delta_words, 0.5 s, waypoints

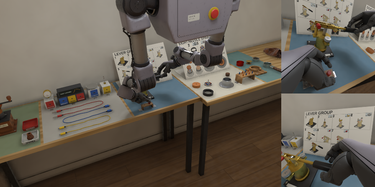R 81 747 1491, -59 77 -24, -38 0 93, 34, tips 15 22 124, 23 71 125, 5 71 125, -11 40 66, -27 38 59. L -17 827 1299, 76 64 6, 25 -22 -94, 13, tips 15 -26 124, 22 -66 126, 5 -43 74, -11 -40 66, -27 -38 60. Base. Camera 1669, -4 51 86, 100 8 0

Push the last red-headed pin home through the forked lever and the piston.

R right 0 open 1t500500500i500500500m500500500r500500500l500500500 L down 20 away 6 tipaway 0 close 12t500492500i500509500m500500500l500500500 B500500500
